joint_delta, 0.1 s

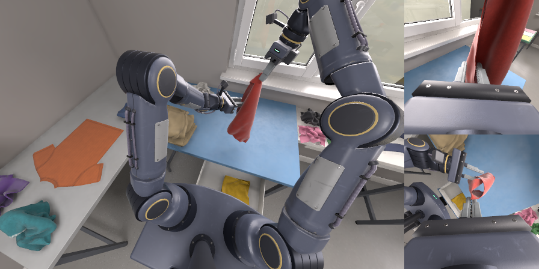R joints -20 45 12 32 -14 108 -37, 548 -51 1257, -4 23 -97, 89 -44 -14, 2. L joints -28 37 -25 106 114 42 -143, 586 -1 1087, 62 -72 -31, -76 -65 0, 23. Torso joints 553. Base. Camera 41 22 1555, 53 18 -83, 32 -95 0

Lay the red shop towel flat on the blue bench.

R500500500500500500500498 L504510500505517511479494 B500500500
